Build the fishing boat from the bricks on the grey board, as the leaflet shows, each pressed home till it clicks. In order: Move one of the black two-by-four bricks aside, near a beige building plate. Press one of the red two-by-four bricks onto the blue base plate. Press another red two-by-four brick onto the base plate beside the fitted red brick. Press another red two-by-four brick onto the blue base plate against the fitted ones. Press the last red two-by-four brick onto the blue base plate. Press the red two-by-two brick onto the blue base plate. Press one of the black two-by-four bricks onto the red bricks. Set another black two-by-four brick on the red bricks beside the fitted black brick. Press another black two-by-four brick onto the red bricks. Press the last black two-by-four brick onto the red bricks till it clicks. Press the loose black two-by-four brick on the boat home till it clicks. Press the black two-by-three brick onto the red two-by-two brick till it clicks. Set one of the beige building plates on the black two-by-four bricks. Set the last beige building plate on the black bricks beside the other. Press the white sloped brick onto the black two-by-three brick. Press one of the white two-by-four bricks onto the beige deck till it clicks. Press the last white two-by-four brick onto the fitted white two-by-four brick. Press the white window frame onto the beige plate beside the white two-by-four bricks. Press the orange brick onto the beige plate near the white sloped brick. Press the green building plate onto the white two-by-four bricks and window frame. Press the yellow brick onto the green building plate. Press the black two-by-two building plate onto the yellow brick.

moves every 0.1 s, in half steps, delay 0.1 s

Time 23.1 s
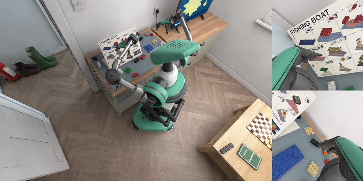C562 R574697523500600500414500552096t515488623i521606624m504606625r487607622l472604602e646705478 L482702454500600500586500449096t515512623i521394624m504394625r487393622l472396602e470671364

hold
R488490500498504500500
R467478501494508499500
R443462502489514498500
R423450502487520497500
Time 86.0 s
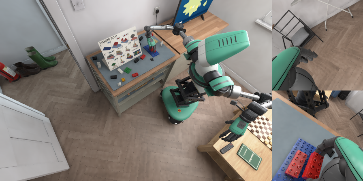C562 R555747513503599511557508418058t516510624i523583625m506583625r490543556l478542551e618700540 L655697286500600500556500583096t515512623i521394624m504394625r487393622l472396602e739686335

R500526502
R500518500m500480495
R500512500
R500506500
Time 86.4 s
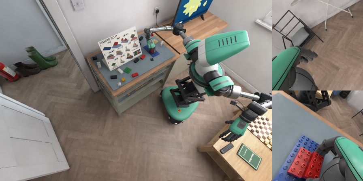C562 R555752513503599512557508418057t516511625i523583625m506583625r490543556l478542551e618701540 L655697286500600500556500583096t515512623i521394624m504394625r487393622l472396602e739686335

hold
R501504504
R502502508
R502502510
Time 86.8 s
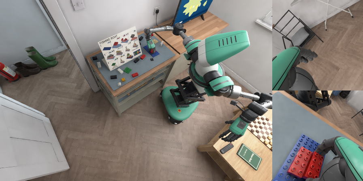C562 R556752513503599512557508418057t516511625i523583625m506583625r490543556l478542551e618700540 L655697286500600500556500583096t515512623i521394624m504394625r487393622l472396602e739685335

R502502510498500500500
R502502508494500501500
R501502506491500504500
R501504506489500504500
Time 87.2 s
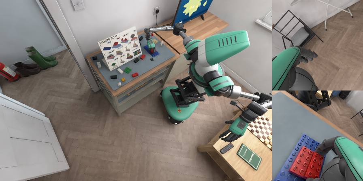C562 R556752514502600509557506418057t516511625i523583625m506583625r490543556l478542551e619700540 L655697286500600500556500583096t515512623i521394624m504394625r487393622l472396602e739686335

R501508504489500504500
R501514504
R500522502
R500528502
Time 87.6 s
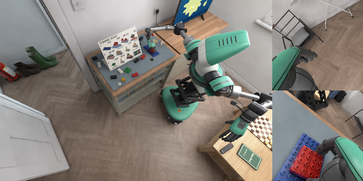C562 R556753515499600502557502418057t515510624i523582625m506583625r490543556l478542551e620700540 L655697286500600500556500583096t515512623i521394624m504394625r487393622l472396602e739685335

R500530502
hold
R499528504
hold
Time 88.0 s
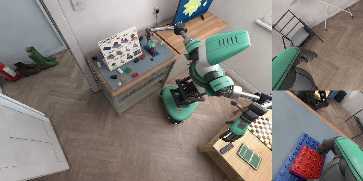C562 R556754514499600502557502418057t515509624i523581625m506582624r490543556l478542551e620700540 L655698286500600500556500583096t515512623i521394624m504394625r487393622l472396602e739685335

hold
R498516502
R500506502500500500500
R500502502
R500500500t502533494i499484498m500486497
R502498500t500511499i500494499m500495499
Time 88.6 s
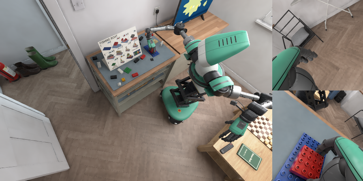C562 R556754514499600501557502418057t515510624i523581625m506582624r490543556l478542551e621700541 L655697286500600500556500583096t515512623i521394624m504394625r487393622l472396602e739686335

Rt500499500i500500499m500500499
R500500500t500499500i500501500m500501500
Rt500499500i500502500m500501500
Rt500499500i500502500m500502500
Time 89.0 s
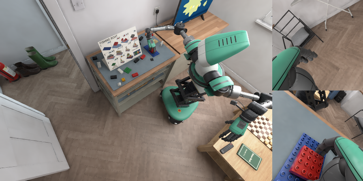C562 R556754515499600502557502418063t515506624i524583625m506584624r490543556l478542551e621700541 L655697286500600500556500583096t515512623i521394624m504394625r487393622l472396602e739686335

Rt500495499i500505500m500505500r500499501l500499501
Rt500495500m500506501r500498504l500498504
Rt500499500i500503501m500503501l500499503
Rr500498504l501498503
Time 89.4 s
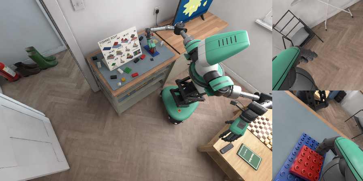C562 R556754515499600502557502418072t515502624i524588625m507589625r490541560l478540554e621700541 L655697286500600500556500583096t515512623i521394624m504394625r487393622l472396602e739686335

R500496500t500503500r500499505l501499504
R500478500500504500500
R500456498500510500500t500498500i500503500m500503500r500501503l500501503
R497434496498532500500t500495500i500506500m500506500r500500502l500500502
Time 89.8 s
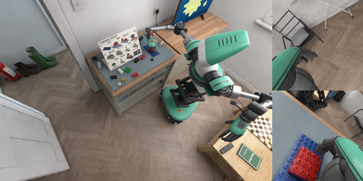C562 R556749514499600502554502416070t515504624i524589626m507589625r490540565l479539558e622699541 L655697286500600500556500583096t515512623i521394624m504394625r487393622l472396602e739686335

R492426491498554500500m500505500
R475448468498568498500e524496507
R456478444498574498500e511504504
R436496436498576500500
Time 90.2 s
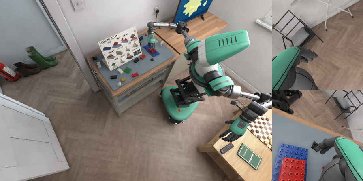C562 R551738508500600501510501401080t515500624i524594626m507594625r490540566l479539560e626698542 L655697286500600500556500583096t515512623i521394624m504394625r487393622l472396602e739686335

R424500438498576500500
R425502444498572502500
R433506451498566502500
R452514465498552502500
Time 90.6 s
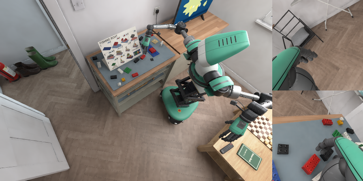C562 R536738495501600500458500409080t515500624i524594626m507594625r490540566l479539560e622699541 L655697286500600500556500583096t515512623i521394624m504394625r487393622l472396602e739686335

R473524479500538502500
R490520492500522502500
R498508498
hold
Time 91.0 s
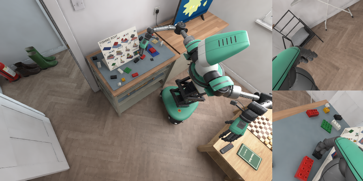C562 R532742493500600500442500418080t515500624i524594626m507594625r490540566l479539560e623699541 L655697286500600500556500583096t515512623i521394624m504394625r487393622l472396602e739686335

hold
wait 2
R500502500
hold
hold
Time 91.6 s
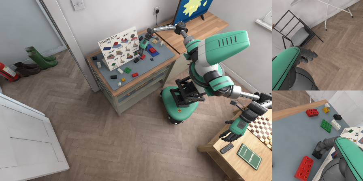C562 R532742493500600500442500418080t515500624i524594626m507594625r490540566l479539560e623699541 L655697286500600500556500583096t515512623i521394624m504394625r487393622l472396602e739686335

hold
R503512495
R505524493
R503538495
R503544495
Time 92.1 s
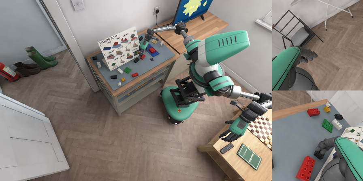C562 R533745492500600500442500418080t515500624i524594626m507594625r490540566l479539560e623699541 L655697286500600500556500583096t515512623i521394624m504394625r487393622l472396602e739686335

R502542498
R500534500500500502500
R500522500
R500512500
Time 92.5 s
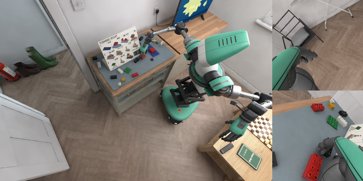C562 R533754491500600500442500418080t515500624i524594626m507594625r490540566l479539560e623699541 L655697286500600500556500583096t515512623i521394624m504394625r487393622l472396602e739686335

R500504500
hold
Rt500504500i500498500m500497500
R500500500t500510500i500493500m500491500
Rt500514500i500489500m500488500
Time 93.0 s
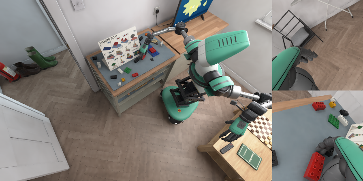C562 R533755491499600500442499418076t515502624i524593626m507592625r490540566l479539560e623699541 L655697286500600500556500583096t515512623i521394624m504394625r487393622l472396602e739686335

Rt500513500i500489500m500488500
Rt500506500i500489499m500492500
Rt500503500i500501500m500499500
Rt501509500i499500500m500498499r500501498l500501498
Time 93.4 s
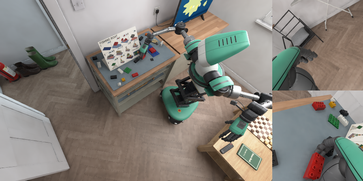C562 R533755491499600500442499418060t515508624i524583625m507583626r490540566l479539560e623699541 L655697286500600500556500583096t515512623i521394624m504394625r487393622l472396602e739686335

Rt501515499i499498500m499496499r500500497l501500497
R500498500i500495500m499494499r500500497l501500497
R500492500t500514499i500493500m500492499r500500497l501501497
R500482500r500500497l501500497
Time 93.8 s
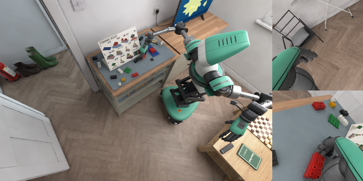C562 R533755491500600500442500418059t515511624i524585626m506585625r490540563l479539557e623699541 L655697286500600500556500583096t515512623i521394624m504394625r487393622l472396602e739686335

R502464500r500500497l500500498
R502454500r500500497l500500498
R500468500
R500488500r499501498l500501498
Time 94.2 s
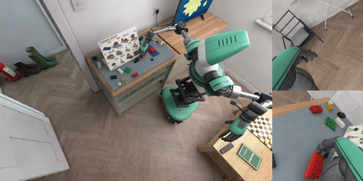C562 R533747491499600500442499418059t515511624i524585626m507585625r491540559l479540554e623699541 L655697286500600500556500583096t515512623i521394624m504394625r487393622l472396602e739686335

hold
hold
R507480503500502500500r500501499l500501499
R520462508500506500500
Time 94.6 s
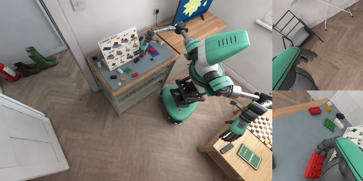C562 R534744492499600500441500419059t515511624i524585626m507585625r490541557l478541552e624698542 L654697286500600500556500583096t515512623i521394624m504394625r487393622l472396602e739686335

R547462521500514500500e558488513
R574472534500520500500t501514499r500501499l500501499e589486514
R593482544500524498500
R602492546498524498500
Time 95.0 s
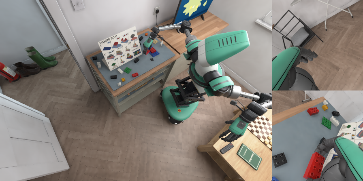C562 R550739499499600500430500429059t515511624i524585626m507585625r490542556l478542551e642695544 L655697286500600500556500583096t515512623i521394624m504394625r487393622l472396602e740685335

R601500544500524498500
R590502541500522498500
R565514529500518498500
R536524517500512498500
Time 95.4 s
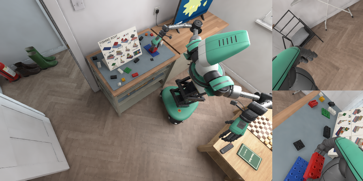C562 R566740506499600500420499439059t515511624i524585626m507585625r490542556l478542551e666691540 L655697286500600500556500583096t515512623i521394624m504394625r487393622l472396602e740685335

R514520507500506498500
hold
hold
hold
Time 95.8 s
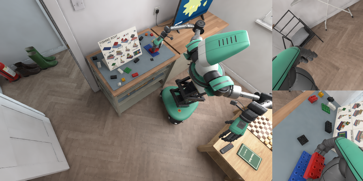C562 R568743507500600500419500442059t515511624i524585626m507585625r490542556l478542551e668691540 L655697286500600500556500583096t515512623i521394624m504394625r487393622l472396602e740685335

R505506497506500509500t501518498i499492499m499490498r500501500l500499501
R507514494508498519500t502530495i499485499m499484497r500501501l501499501
R507522494505498515500t503540489i499480497m499479495e527510490
R504530497t503541489r499500500e509508496
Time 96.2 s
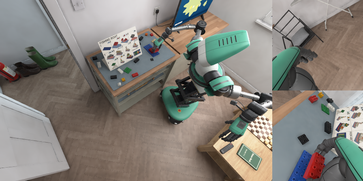C562 R568746507491600503420495441058t515511624i524584625m506584625r490543557l478541552e673692538 L655697286500600500556500583096t515512623i521394624m504394625r487393622l472396602e740685335

R500532500t504542489i499479497m500479495e500502500
R500528500m500478495r500500499l500501499e496500501
R500518500i498479497
R502512500
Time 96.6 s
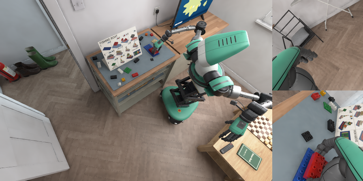C562 R568752506491600503420494441057t515511625i524584625m507584625r490543556l478542551e672692538 L655697286500600500556500583096t515512623i521394624m504394625r487393622l472396602e739686335

R500506500
R498504500
R496504501
R494502501
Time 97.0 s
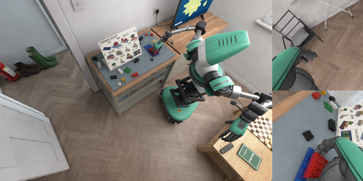C562 R568752506491600503420495441057t515511625i524584625m507584625r490543556l478542551e672692538 L655697286500600500556500583096t515512623i521394624m504394625r487393622l472396602e739686335

R492502502
R492504502
R492504502499500496500
R494504501498500490500
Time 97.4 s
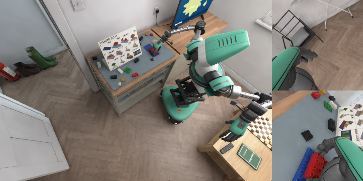C562 R567753507492600503419496441057t515511625i524584625m507583625r490543556l478542551e670692539 L655697286500600500556500583096t515512623i521394624m504394625r487393622l472396602e739686335

R494506501496500489500
R496508501496500489500
R498516502498500492500
R498522502
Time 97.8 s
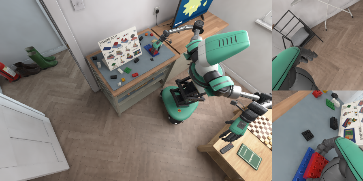C562 R567753507499600501420500441057t515511625i524583625m507583625r490543556l478542551e666692540 L655697286500600500556500583096t515512623i521394624m504394625r487393622l472396602e739686335

R498530502
R498532502
R500530502
hold
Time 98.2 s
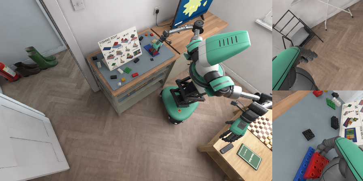C562 R567754506499600501419500441057t515511624i524583625m507583625r490543556l478542551e665691541 L655698286500600500556500583096t515512623i521394624m504394625r487393622l472396602e739685335

hold
R500518502500500498500
R500508502500500500500
R500504500
R500500500t502533493i499485499m499485497
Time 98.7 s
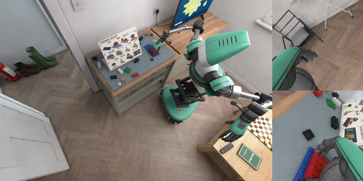C562 R567754506499600502419500441057t515511625i524583625m507583625r490543556l478542551e666691540 L655697286500600500556500583096t515512623i521394624m504394625r487393622l472396602e739686335

Rt500511499i500495500m500495499
Rt500499500i500501500m501500500
Rt500499500m500501500
Rt500499500i500502500m500501500
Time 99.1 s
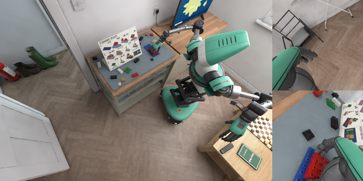C562 R567754506499600501419500441062t515508624i524585625m507585625r490543556l478542551e666691540 L655697286500600500556500583096t515512623i521394624m504394625r487393622l472396602e739686335

Rt500499500i500502500m500502500
Rt500495500i500505500m500505500r500499501l500499501
Rt500495500i500505500m500507500r500498504
Rt500497500i500502500m499504500l501498505
Rt500501500i500499500m499499500r500499507l500499503
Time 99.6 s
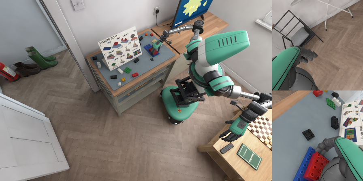C562 R567754506499600501419500441072t515503624i524590625m507591625r490541559l478541553e666691540 L655697286500600500556500583096t515512623i521394624m504394625r487393622l472396602e739686335

R500496500l501499506
R500474500r500500504
R495450497t500497500i500503500m500503500r500500502l501499504
R476436484498502500500t500495500i500506500m500506500e479504506
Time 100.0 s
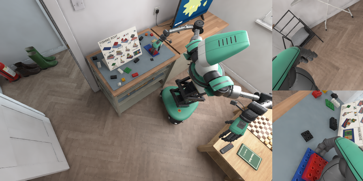C562 R566747506499600501419500441072t515503624i524590625m506591625r490541565l479539559e666691540 L655697286500600500556500583096t515512623i521394624m504394625r487393622l472396602e739686335

R452436467498506500500r500500501e448504515
R431460435500506500500e412500520
R421486406500506500500e385502518
R418500390500506500500e369514509
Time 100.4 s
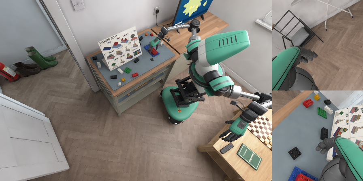C562 R553740493499600501417500444080t515500624i524594625m506595625r490541566l479539560e649692544 L655697286500600500556500583096t515512623i521394624m504394625r487393622l472396602e740685335

R420502388500508500500
R422502388498508500500
R422500388498506500500
R422502388500506500500
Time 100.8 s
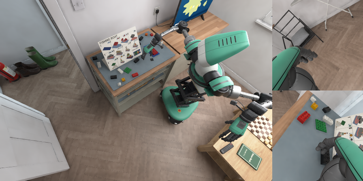C562 R535740467500600500414501449080t515500624i524594625m506595625r490541566l479539560e619699540 L655697286500600500556500583096t515512623i521394624m504394625r487393622l472396602e739686335

R422502388500508502500e370542435
R422502388500508502500e382532422
R422502388500506502500
R427504395500506502500
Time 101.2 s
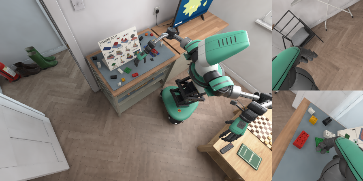C562 R520740446500600500412501453080t515500624i524594625m506595625r490541566l479539560e593707523 L655697286500600500556500583096t515512623i521394624m504394625r487393622l472396602e739685335

R435508405500506502500
R453518430
R471524457500502502500
R486518482
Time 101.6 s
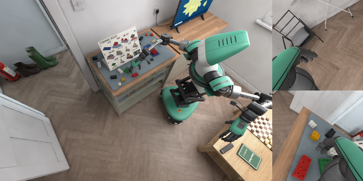C562 R510743430501600501410501456080t515500624i524594625m506595625r490541566l479539560e581710508 L655697286500600500556500583096t515512623i521394624m504394625r487393622l472396602e739685335

hold
R500502502
hold
R500502500
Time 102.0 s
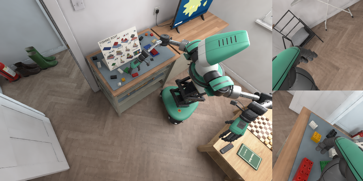C562 R509744429500600500410500456080t515500624i524594625m506595625r490541566l479539560e581710508 L655697286500600500556500583096t515512623i521394624m504394625r487393622l472396602e739685335

R504510501498500500500
R509522502
R511532502
R508534500
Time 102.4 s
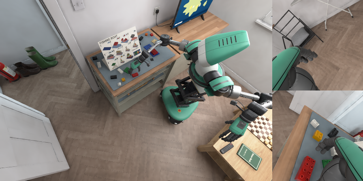C562 R511749429500600499410499456080t515500624i524594625m506595625r490541566l479539560e582712509 L655697286500600500556500583096t515512623i521394624m504394625r487393622l472396602e739685335

R504534499e506504507
R502532500
R500522502
R500514502
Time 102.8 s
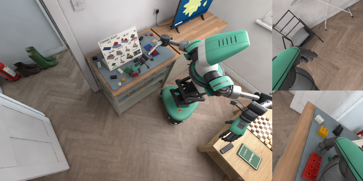C562 R511754429500600499410500456080t515500624i524594625m506595625r490541566l479539560e583713510 L655697286500600500556500583096t515512623i521394624m504394625r487393622l472396602e739685335

hold
hold
Rt500503500i500497500m500497500
Rt500508500i500491500m500491500
Rt500512500i500487500m500487500
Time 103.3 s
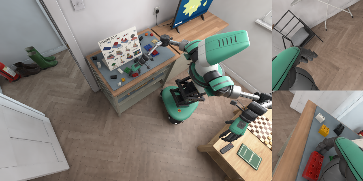C562 R511755430500600499410500456073t515503624i524590625m506591625r490541566l479539560e583714510 L655697286500600500556500583096t515512623i521394624m504394625r487393622l472396602e739685335

Rt500511500i500488500m500488500
Rt500511500i500489500m500488500
Rt500503500i500499500m500501500
Rt501509500i499499500m500499500r500500498l500501498
